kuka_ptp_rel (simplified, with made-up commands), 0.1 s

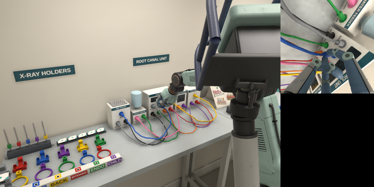R joints -1 2 90 0 36 0, 622 6 96, 60 1 -80, 80 1 60, 19, tips 0 28 102, 13 -1 144, -11 -1 144. Torso joints 20. Base. Camera -197 583 553, 83 -44 -36, -47 -88 -2

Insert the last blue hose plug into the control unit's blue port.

PTP_REL {A1 -0.03, A2 0.72, A3 -0.95, A4 -0.04, A5 0.25, A6 0.05}
GRIP(3.8)
